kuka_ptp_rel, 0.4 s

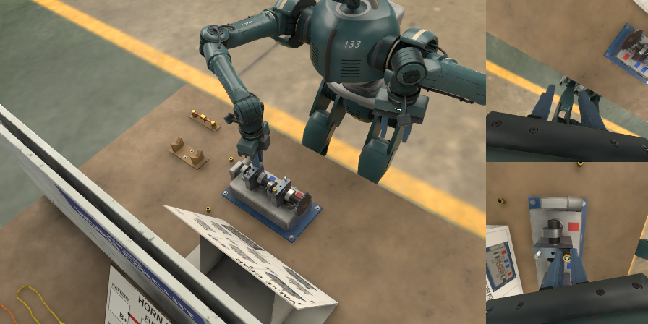R joints 104 12 -102 79 -75 84 -40, 492 -12 142, -1 1 -100, -97 -25 0, 12. L joints 130 71 -93 115 -61 115 -112, 328 318 313, 1 -1 -100, 31 -95 2, 40. Torso joints 331. Base. Camera 1056 628 1141, -41 -51 -76, -66 73 -14

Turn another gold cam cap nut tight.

R: PTP_REL {A1 1.88, A2 -0.37, A3 -2.87, A4 -0.04, A5 2.65, A6 -2.04, A7 45.43}
R: GRIP(0.1)
L: PTP_REL {A1 -0.04, A2 0.04, A3 -0.02, A4 0.05, A5 -0.04, A6 -0.04, A7 -0.02}
